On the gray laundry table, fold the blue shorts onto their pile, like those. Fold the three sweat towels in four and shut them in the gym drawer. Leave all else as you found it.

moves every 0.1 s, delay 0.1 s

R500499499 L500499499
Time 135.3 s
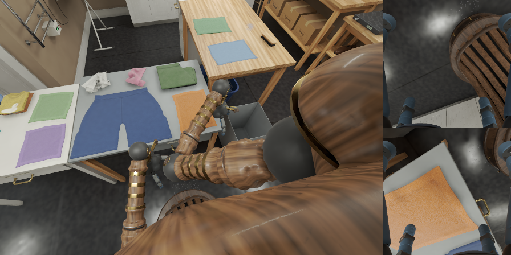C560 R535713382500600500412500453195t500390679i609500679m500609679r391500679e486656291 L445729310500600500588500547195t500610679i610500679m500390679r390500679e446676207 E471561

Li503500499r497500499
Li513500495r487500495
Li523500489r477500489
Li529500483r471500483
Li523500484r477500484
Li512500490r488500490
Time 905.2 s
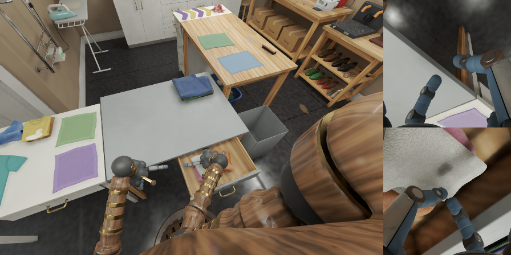C556 R524756358481588543472453584005t500487679i646500657m500512679r355500659e494658240 L430718316494599516533517407035t500528679i646500658m500472679r357500660e426675204 E480556

R501505500
R500505500
R500505500
R500505500
R500505500
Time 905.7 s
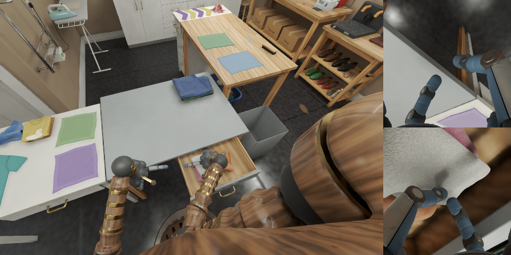C556 R523760358481589542472454584005t500487679i646500657m500512679r355500659e496659241 L430718316494599516533517407035t500528679i646500658m500472679r357500660e426675204 E480556

R500505501499500500500e500501506
R501505501e501501506
R501504500e502502504
R500502499500499501500e501502502
Re501501501
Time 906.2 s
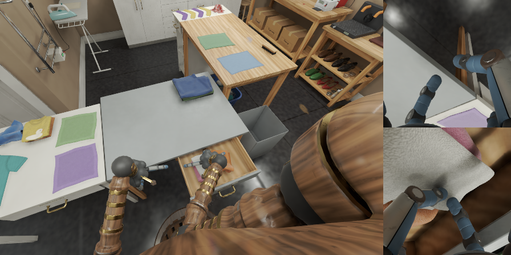C556 R523762358481589541472455585005t500488679i646500657m500512679r355500659e496660243 L430718316494599516533517407035t500528679i646500658m500472679r357500660e426675204 E480556

R501500500500500500500
hold
hold
R501500500
R502501500
R503502500
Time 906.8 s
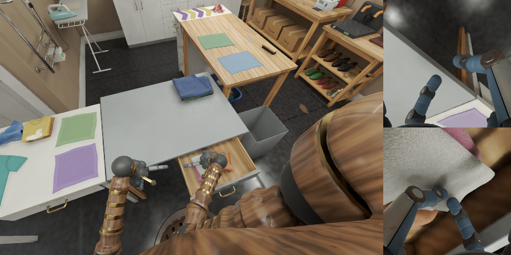C556 R523763359480589541472455585005t500488679i646500657m500512679r355500659e496660243 L430718316494599516533517407035t500528679i646500658m500472679r357500660e426675204 E480556

R503502500
R503501500
R504500500t500499500
R504500500
R504501500
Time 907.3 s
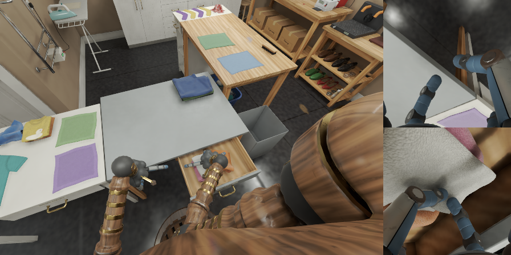C556 R524763359480589541472455585004t500489678i646500657m500512679r355500659e497661243 L430718316494599516533517407035t500528679i646500658m500472679r357500660e426675204 E480556

R504501501
R504500501
R504499501t500498501
R504500500
R505500500
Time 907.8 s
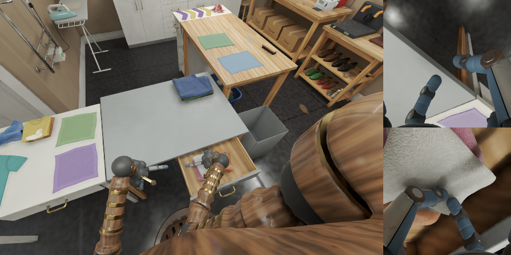C556 R526763359480589541472455585004t500489678i646500657m500512679r355500659e498661244 L430718316494599516533517407035t500528679i646500658m500472679r357500660e426675204 E480556

R504500500
R503500500
hold
hold
Rt500497502
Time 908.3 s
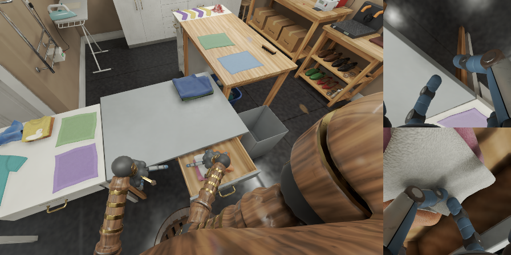C556 R527764360480589541472455585004t500488678i646500657m500512679r355500659e499662244 L430718316494599516533517407035t500528679i646500658m500472679r357500660e426675204 E480556

R501499499t500501501m500498500
R501494498501500497500t500504500m500495500
R502489496501500494500t500505500
R502486495t500505500m500494501e488492495
R502486494t500505500m500493501
R504485494499501499500t500507500m500492499
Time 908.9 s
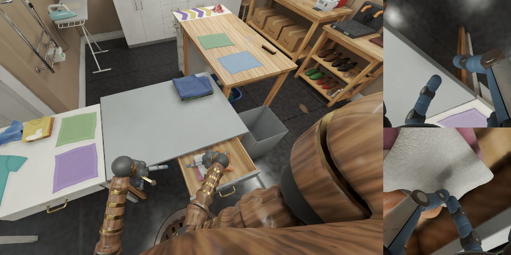C556 R528759358485590542470455584000t500492680i646500657m500509681r355500659e496659242 L430718316494599516533517407035t500528679i646500658m500472679r357500660e426675204 E480556

R504484493498500499500t500511495i498500502m500483492r500500499
R506484492t500522485i493500506m500466479r503500502
R508484491499500500500t500501497i495500505m500498496r501500501
R509484490498500500500t500500498i499500501m500500497r497500497e495496497
R510484489i503500498r494500495e494495497
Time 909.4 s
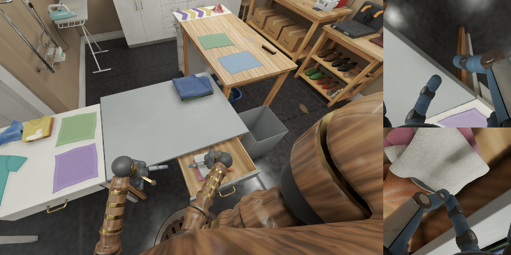C556 R531750354486591540469458585000t500492680i641500662m500507682r360500663e493657239 L430718316494599516533517407035t500528679i646500658m500472679r357500660e426675204 E480556

R512485488t500502498m500497497
R513486486t500503498m500495496r497500497
R515487485i499500500m500494496r500500499
R516487485t500503498i499500501m500493496r502500502
R517488484t500503498i498500502r507500506e498497495
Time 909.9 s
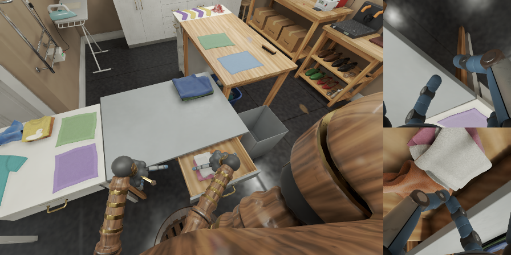C556 R538742347486591539469459586000t500493679i641500662m500509680r358500660e492655235 L430718316494599516533517407035t500528679i646500658m500472679r357500660e426675205 E480556

R516490482i499500501r508500506
R516493480m500494497r503500503
R516494478
R515495476501500500500i499500501r495500496e497494490
R513497475502500501500e495493489
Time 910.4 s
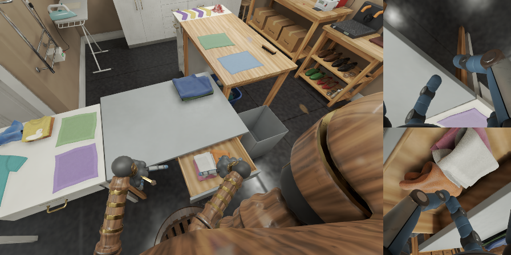C556 R547737334486591539469458585000t500493678i639500664m500509680r365500666e491652229 L430718316494599516533517407035t500528679i646500658m500472679r357500660e426675205 E480556

R513498475502500501500t500502498e496493489
R513498474502500501500m500495496r497500498e492492494
R513499474502500501500m500495497e490491496
R512499476502500500500e490492500
R507500485t500502499e492495501
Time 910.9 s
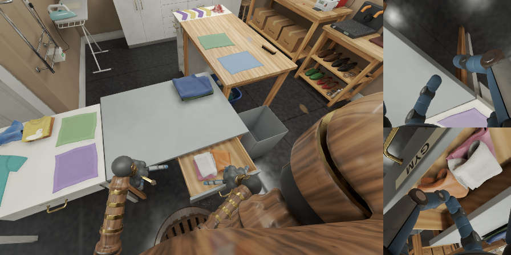C556 R553736322484589543470454584000t500492678i638500664m500508679r363500665e488649226 L430718316494599516533517407035t500528679i646500658m500472679r357500660e426675205 E480556

R503500495
R501500499500501500500
hold
hold
R505502488502499502500m500496497
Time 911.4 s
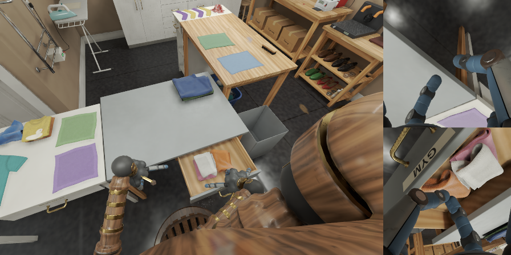C556 R554736320485589544470454583000t500492678i638500664m500508679r362500665e486647226 L430718316494599516533517407035t500528679i646500658m500472679r357500660e426675205 E480556

R509504476504499503500e503497491
R510506473506499503500e497496497
R510508474506500502500e497497498
R509511476506500502500e501499496
R508512477506500502500e500501501
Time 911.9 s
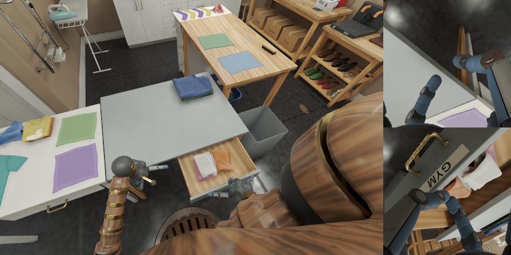C556 R558740307480583552472444578000t500493678i638500664m500509679r362500665e487646223 L430718316494599516533517407035t500528679i646500658m500472679r357500660e426675205 E480556

R507514478506500502500e501503503
R506515480506500502500
R505517481507500503500t500501499
R505518483509500504500e508509506
R504519485509500504500e508511512
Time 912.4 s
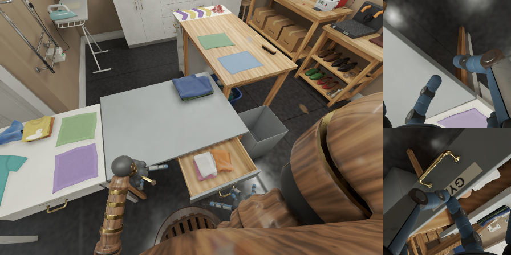C556 R560747298477575562474434571000t500492678i638500664m500509679r362500665e489648223 L430718316494599516533517407035t500528679i646500658m500472679r357500660e426675205 E480556

R502519488509501504500e508512515
R501520490509500503500e509514520
R501520492508500503500e510516522
R501518496507500503500e513515516
R500518499506500503500e514513509
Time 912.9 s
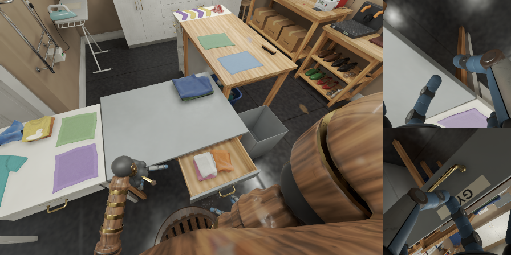C556 R561758293473562574479421558000t500492678i638500664m500509679r362500665e494655232 L430718316494599516533517407035t500528679i646500658m500472679r357500660e426675205 E480556

R499517500506500503500e514512512
R499516501506500502500e514511512
R499515503505500502500
R499513503504500502500 L501500499
R499507501
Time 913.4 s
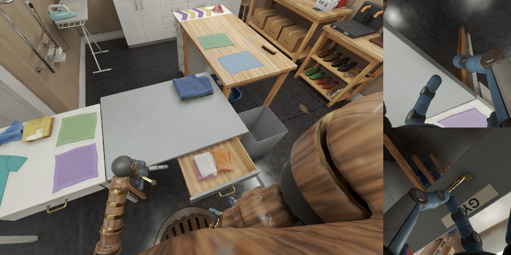C556 R560766294471551581483414548000t500492678i638500664m500509679r362500665e502662238 L430718316494599516533517407035t500528679i646500658m500472679r357500660e426675205 E480556

R500502500501500500500
R500500500
hold
R500500500
R499501503
R498502506499499500500
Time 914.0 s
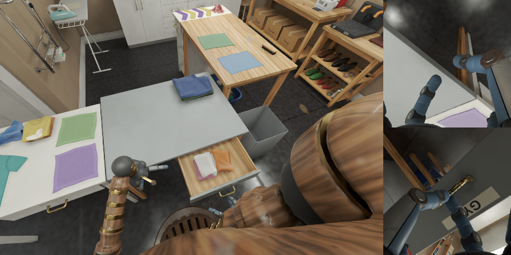C556 R560767294471550582483413547000t500492678i638500664m500509679r362500665e503663238 L430718316494599516533517407035t500528679i646500658m500472679r357500660e426675205 E480556

R498502506
R499501505
R499501505
R499500505
R498500505t500503499m500493500
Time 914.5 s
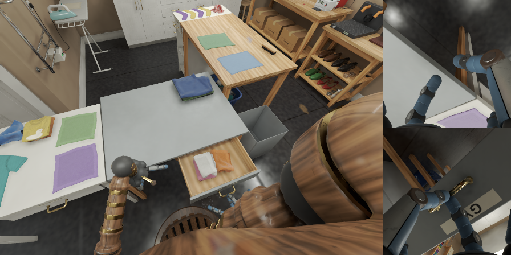C556 R559768298470550581483414547000t500492678i638500664m500509679r362500665e503663239 L430718316494599516533517407035t500528679i646500658m500472679r357500660e426675205 E480556

R498500505t500502499m500495499
R499501505t500506498m500490499r499500499
R498502507i501500499m500491498r498500498
R497502510t500508497i502500498
R495503513m499492496r500500499
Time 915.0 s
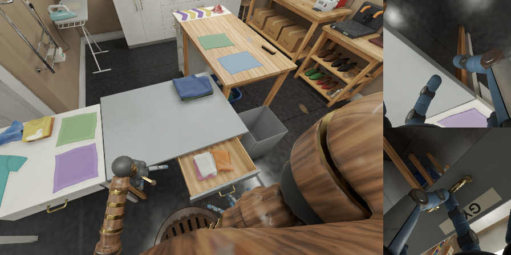C556 R558767299470550581483414547000t500490680i638500664m501504680r362500664e502662239 L430718317494598516533517407035t500528679i646500658m500472679r357500660e426675205 E480556

R495504515i501500499r501500501
R494504516t500511495i499500501m499491496
R493504518e497500507
R493503520e496500508
R492503522i500500499r499500499
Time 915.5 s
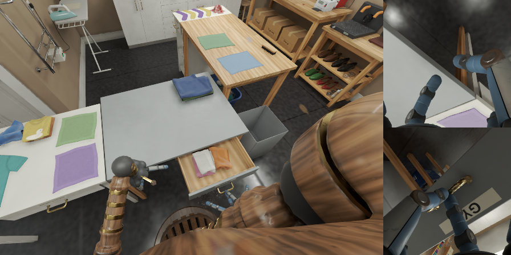C556 R556767306470550581483414547000t500489681i639500664m501503681r362500664e501662241 L430718317494598516533517407035t500528679i646500658m500472679r357500660e426675205 E480556

R491504523t500512494i501500499m499491495
R491504525i500500499
R490503527r501500500
R490504528i499500501r501500500
R490504529e496500509
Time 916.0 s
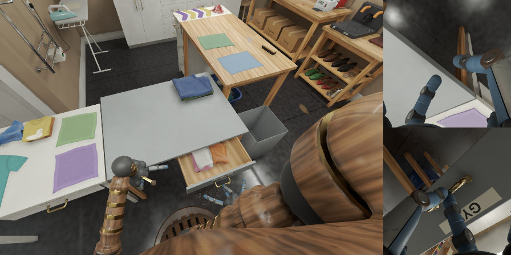C556 R552767316470550581483414547000t500488682i638500663m501502680r362500664e499661243 L430718317494598516533517407035t500528679i646500658m500472679r357500660e426675205 E480556

R489504529e496500510
R489504529e498500507
R490504529e502501499
R490504529e505502493
R490504529e504502497
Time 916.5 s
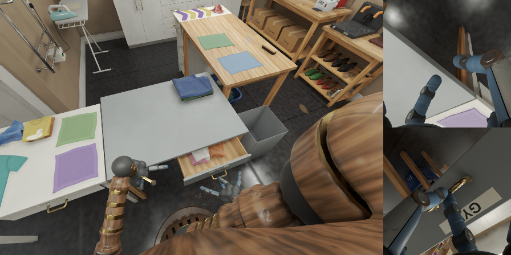C556 R548767328470550581483414547000t500488682i638500664m501502680r362500663e498661244 L430718316494598516533517407035t500528679i646500658m500472679r357500660e426675205 E480556

R490504529
R490504529
R490504528
R490504528
R491504527
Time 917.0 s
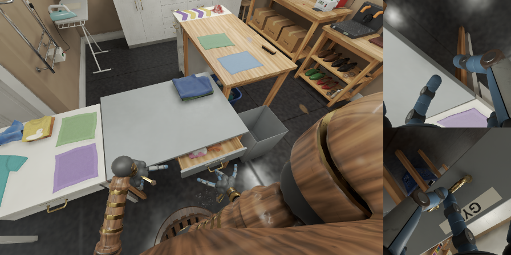C556 R543767340470550581483414547000t500488682i638500664m501502680r362500663e499662244 L430718316494598516533517407035t500528679i646500658m500472679r357500660e426675205 E480556

R491504525e501502511
R492504524
R493504523
R493504521
R494504518
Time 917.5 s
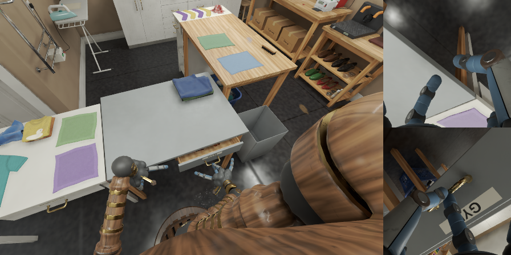C556 R539767352470550581483413547000t500488682i638500664m501502680r362500663e500663247 L430718316494598516533517407035t500528679i646500658m500472679r357500660e426675205 E480556

R495504517e506504500
R496504515e509505497
R496504514e509504497
R496504512
R497504511
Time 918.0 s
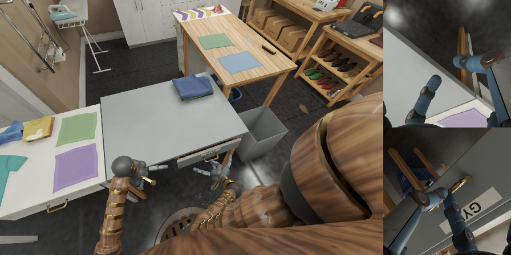C556 R537767357470550581483414547000t500488682i638500664m501502680r362500663e502664246 L430718316494598516533517407035t500528679i646500658m500472679r357500660e426675205 E480556

hold
R499504506
hold
hold
R499504506
R498504508
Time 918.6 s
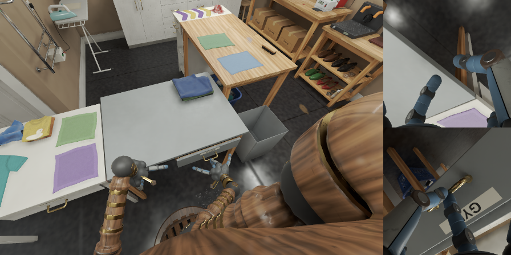C556 R536767359470550581483413547000t500488682i638500664m501502680r362500663e503664246 L430718316494598516533517407035t500528679i646500658m500472679r357500660e426675205 E480556

R498504509
R498504510
R497504511
R497504511
R498504510
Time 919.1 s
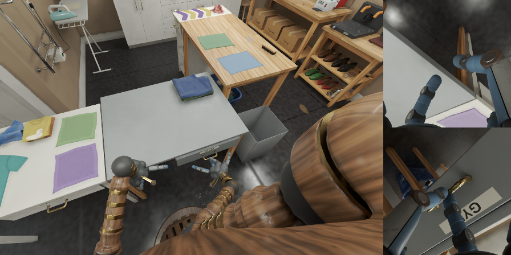C556 R535767362470550581483413547000t500488682i638500664m501502680r362500663e503664247 L430718316494598516533517407035t500528679i646500658m500472679r357500660e426675205 E480556

R498504510
R497504510
R497504510
R498504510
R498504509
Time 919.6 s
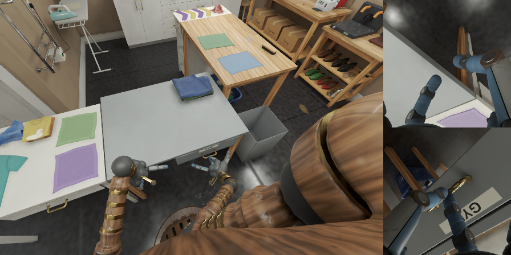C556 R534767364470550581483413547000t500488682i638500664m501502680r362500663e504665248 L430718316494598516533517407035t500528679i646500658m500472679r357500660e426675205 E480556

R498504509
R498504509
R498504509
R498504509
R498504508
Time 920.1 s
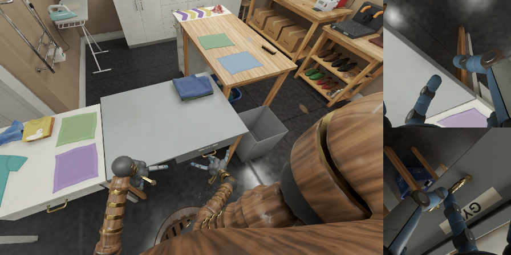C556 R533767367470550581483413547000t500488682i638500664m502502680r362500663e504665248 L430718316494598516533517407035t500528679i646500658m500472679r357500660e426675205 E480556

R498504508
R498504509
R498505510
R497505510
R501501501
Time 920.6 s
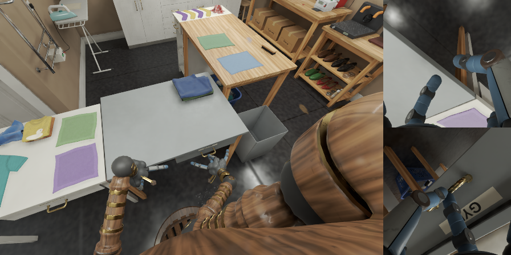C555 R533767368470550581483414547000t500488682i638500664m502499679r362500663e504666249 L430718317494598516533517407035t500528679i646500658m500472679r357500660e426675206 E480556

Rm498494497
Rt500514493
hold
hold
Rt500515493
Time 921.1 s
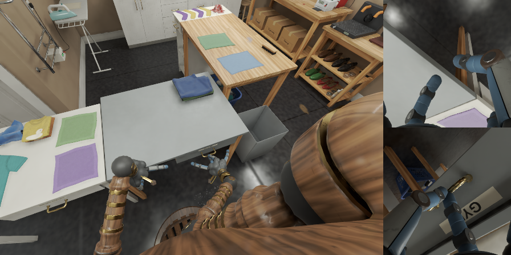C556 R534767367470551581483414548000t500487683i638500664m503500679r362500663e504665248 L430718316494599516533517407035t500528679i646500658m500472679r357500660e426675205 E480556

R499501502 Lt500502500m500498500
R500501500 L501499499t500508500m500492500
R502501496 L501499497t500513500m500487500
R503500493 L502498496t500516500m500483500
R503500491t500505496i501500499m498502501r499500499 L502498496t500517500m500482500
